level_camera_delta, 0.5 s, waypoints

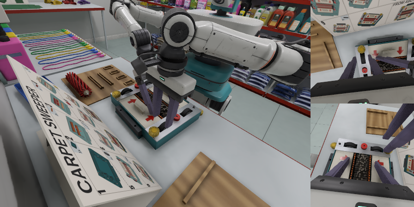R 60 366 419, 38 81 -45, -76 0 -65, 100. L 50 322 310, 1 100 1, -65 -1 76, 46. Base. Camera 428, 5 65 76, 100 -8 0

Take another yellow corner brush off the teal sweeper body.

R500516500502500501501 L478502480498500501500 B500500500
